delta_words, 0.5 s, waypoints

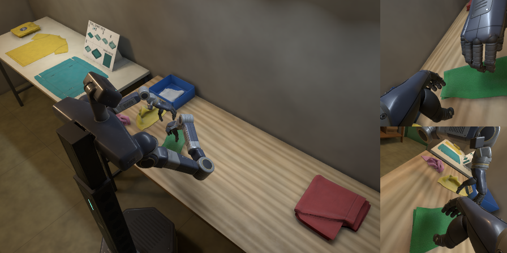R -187 1409 1376, -7 100 -3, -60 -2 80, 57, tips 15 10 124, 21 82 125, 4 83 126, -12 83 121, -28 85 109. L -227 1409 1537, 3 100 -7, -99 2 -13, 58, tips 15 -10 124, 21 -83 126, 4 -83 125, -12 -83 122, -27 -86 110. Base. Camera 2305, -4 69 72, 100 6 0

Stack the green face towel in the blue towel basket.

R right 52 down 32 away 43 tipnear 1 cw 25 tipleft 4 open 1t500500500i500500500m500499500r500500500l500500500 L right 5 down 31 near 54 tipnear 3 ccw 25 tipright 2t500500500i500500500m500501500l500500500 B500500500
